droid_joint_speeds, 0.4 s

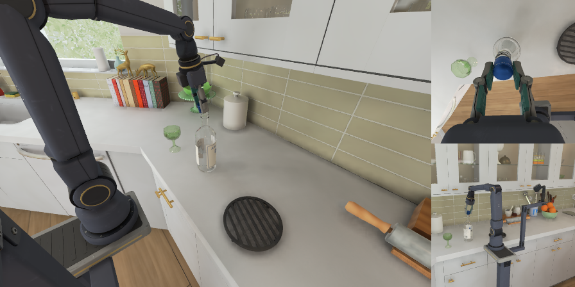R joints -2 -3 12 104 1 63 -158, 469 92 288, 25 6 -97, -13 -99 -10, 33. Camera 164 -389 512, 50 66 -56, 80 -61 0

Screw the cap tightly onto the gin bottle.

[0.00, 0.04, 0.01, -0.03, -0.01, -0.01, 0.01, 1.00]
